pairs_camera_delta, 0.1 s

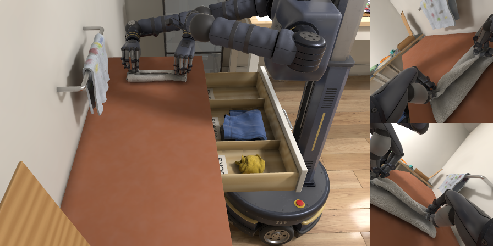R -205 -226 1477, 3 100 2, 4 2 -100, 0, tips 15 39 125, 22 54 127, 7 53 127, -12 47 122, -28 49 109. L -28 -215 1465, -14 85 51, 24 -47 85, 0, tips 13 -41 125, 22 -53 127, 1 -51 126, -13 -47 122, -28 -49 109. Base. Camera 1550, 0 -77 -63

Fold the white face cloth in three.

R: position x=+0 y=+1 z=+2 rotation rx=-0.4 ry=-0.1 rz=+0.0 thumb thumb_x=+6 thumb_y=+44 thumb_z=-26 index index_x=-3 index_y=-27 index_z=-13 middle middle_x=-2 middle_y=-15 middle_z=-9 ring ring_x=+0 ring_y=+0 ring_z=+0 little little_x=+0 little_y=+0 little_z=+0 | L: position x=+1 y=+0 z=+3 rotation rx=-0.3 ry=-0.3 rz=+0.4 thumb thumb_x=+8 thumb_y=-43 thumb_z=-25 index index_x=-4 index_y=+27 index_z=-14 middle middle_x=+4 middle_y=+13 middle_z=-7 ring ring_x=+0 ring_y=+0 ring_z=+0 little little_x=+0 little_y=+0 little_z=+0 | base forward=+0 left=+0 turn_left=+0.0
